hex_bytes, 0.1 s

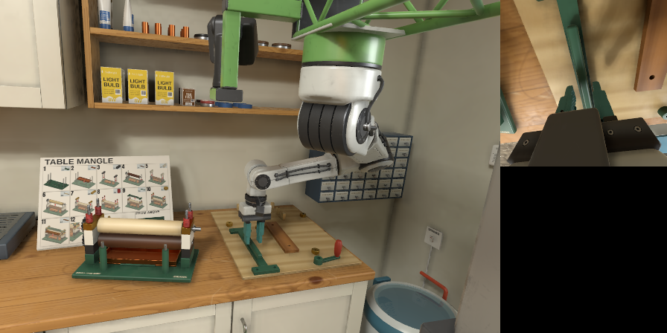R 37 469 944, 0 100 0, 95 0 31, 32. Base. Camera 1423, 1 23 97, 100 -6 0

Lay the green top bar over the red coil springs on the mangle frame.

7F980283B800800800A93800800800
